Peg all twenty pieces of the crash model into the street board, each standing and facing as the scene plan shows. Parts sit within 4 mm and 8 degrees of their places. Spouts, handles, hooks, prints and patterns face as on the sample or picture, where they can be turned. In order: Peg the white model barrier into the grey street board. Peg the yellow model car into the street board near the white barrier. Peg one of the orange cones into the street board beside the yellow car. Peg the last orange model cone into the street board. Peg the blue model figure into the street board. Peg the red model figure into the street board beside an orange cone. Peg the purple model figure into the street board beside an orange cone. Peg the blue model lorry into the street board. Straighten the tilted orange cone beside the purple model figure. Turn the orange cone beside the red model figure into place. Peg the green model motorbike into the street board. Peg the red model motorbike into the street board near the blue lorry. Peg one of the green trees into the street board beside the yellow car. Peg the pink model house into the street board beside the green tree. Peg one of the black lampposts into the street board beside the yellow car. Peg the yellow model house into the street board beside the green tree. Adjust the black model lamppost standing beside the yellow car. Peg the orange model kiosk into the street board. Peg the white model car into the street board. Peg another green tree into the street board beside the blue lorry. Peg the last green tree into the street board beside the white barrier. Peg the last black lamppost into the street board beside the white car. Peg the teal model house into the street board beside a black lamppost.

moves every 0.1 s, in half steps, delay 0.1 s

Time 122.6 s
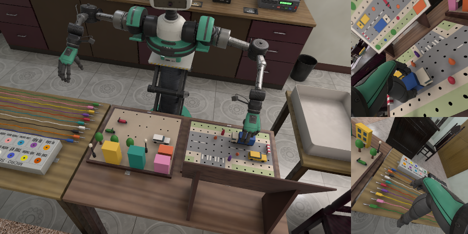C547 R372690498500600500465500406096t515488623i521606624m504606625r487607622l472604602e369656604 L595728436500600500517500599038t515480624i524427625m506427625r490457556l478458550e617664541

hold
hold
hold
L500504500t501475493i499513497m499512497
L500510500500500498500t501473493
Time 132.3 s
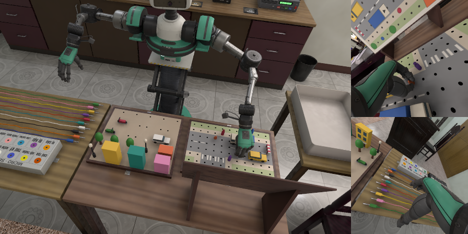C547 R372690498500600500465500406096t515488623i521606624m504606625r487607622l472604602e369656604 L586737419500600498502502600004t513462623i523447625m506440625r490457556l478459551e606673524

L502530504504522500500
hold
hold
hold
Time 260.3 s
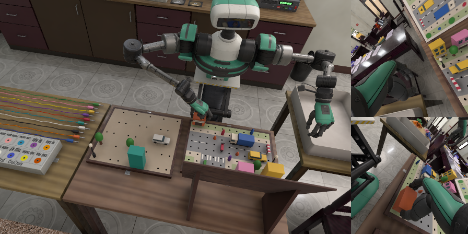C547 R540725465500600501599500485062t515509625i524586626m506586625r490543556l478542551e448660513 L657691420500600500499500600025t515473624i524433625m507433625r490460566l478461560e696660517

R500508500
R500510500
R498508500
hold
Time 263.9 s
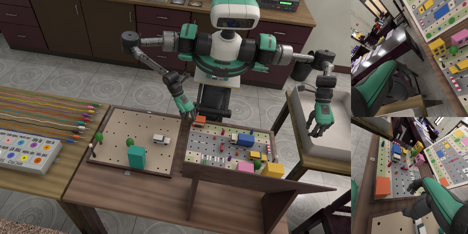C547 R521713453500600500574500433046t515518624i523580625m506578625r490540565l479539559e443657528 L657691420500600500499500600025t515473624i524433625m507433625r490460566l478461560e696660517

R458506474500538502500i500499500
R458506474500538500500
R458508474500538500500
R460508474500538500500
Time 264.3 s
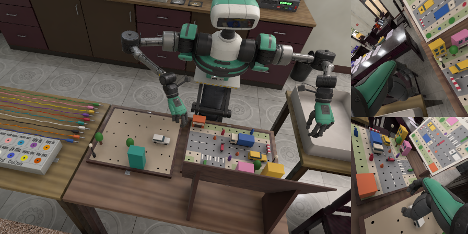C547 R511715447500600500550500413046t515517624i523577625m506577625r490540566l479539560e443658531 L657691420500600500499500600025t515473624i524433625m507433625r490460566l478461560e696660517

R460510472500538500500
R458510472500540500500
R458512474500540500500e502494492
R458514474500538502500
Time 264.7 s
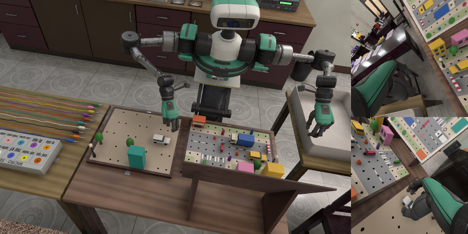C547 R504717442500600500528500404046t515516624i523577625m506577625r490540566l479539560e443659531 L657691420500600500499500600025t515473624i524433625m507433625r490460566l478461560e696660517

R458516474500538502500
R460522474500536500500
R464524476500534500500
R470528480500528500500
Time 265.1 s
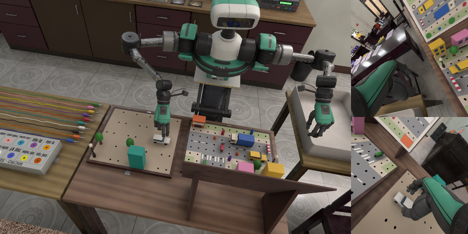C547 R494721436500600500498500400046t515516624i523577625m506577625r490540566l479539560e443658528 L657691420500600500499500600025t515473624i524433625m507433625r490460566l478461560e697660517

R478530488500520500500
R486530492500512502500
R494524496500506502500
R498516498
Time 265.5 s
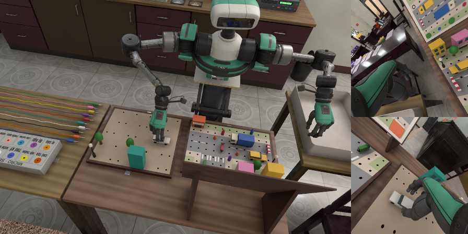C547 R490727433500600501485501401046t515516624i523577625m506577625r490540566l479539560e444660525 L657691420500600500499500600025t515473624i524433625m507433625r490460566l478461560e696660517

hold
hold
hold
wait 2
R500506502
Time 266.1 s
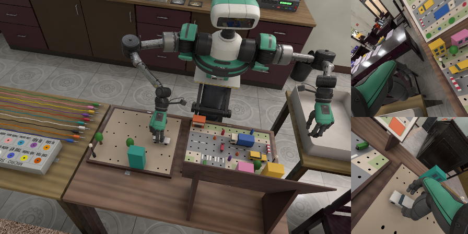C547 R490728433499600500484500401046t515516624i523577625m506577625r490540566l479539560e444660524 L657691420500600500499500600025t515473624i524433625m507433625r490460566l478461560e697660517

R502512502
R502524502
R500530500t500502500i500497500m500498500
R500530500t500504500i500495500m500495500
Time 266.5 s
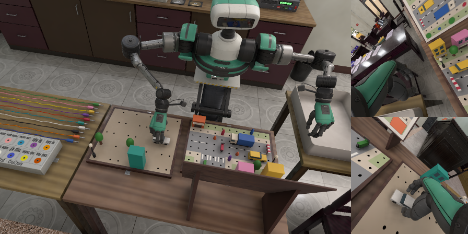C547 R491732433500600500484500401046t515516624i523577625m506577625r490540566l479539560e444661524 L657691420500600500499500600025t515473624i524433625m507433625r490460566l478461560e697660517

R500524500i500495500
Rt500504500i500495500m500495500
Rt500503500i500495500m500495500
Rt500503500i500495500
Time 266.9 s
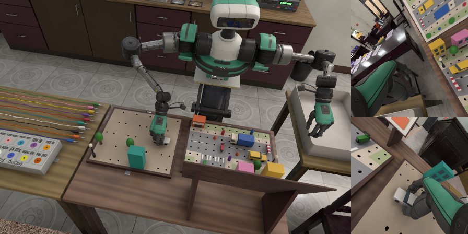C547 R491736433500600501484500401036t515521624i523571626m506572625r490540566l479539560e444663523 L657691420500600500499500600025t515473624i524433625m507433625r490460566l478461560e697660517

Rt500503500i501500500m500501500
Rt500503501i500501500
R500500502t500503500i500496499m500497499
Rt500508498i499491498m500493498r500500497l500500498
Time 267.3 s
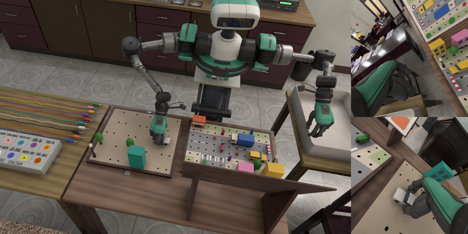C547 R490736433500600500484500401034t515523624i524571626m506572625r490540566l479539560e444663523 L657691420500600500499500600025t515473624i524433625m507433625r490460566l478461560e696660517

Rt501514496i499488497m500490497l501500497
R500496500t501515496r500500497
R500488502t501516496i499489498r500500497l501501497
R500476502m499492498r500500497
